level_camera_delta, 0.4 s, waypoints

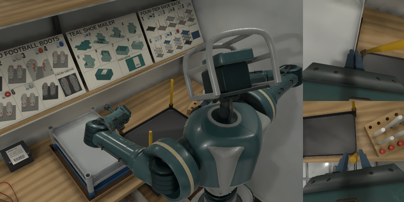R 277 934 1209, -34 90 29, 64 -1 77, 33. L -208 983 1073, -35 84 42, 77 -1 64, 4. Base. Camera 1127, 0 60 80, 100 1 0

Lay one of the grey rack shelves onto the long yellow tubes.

R508478494500500500501 L499482499498500501496 B500500500
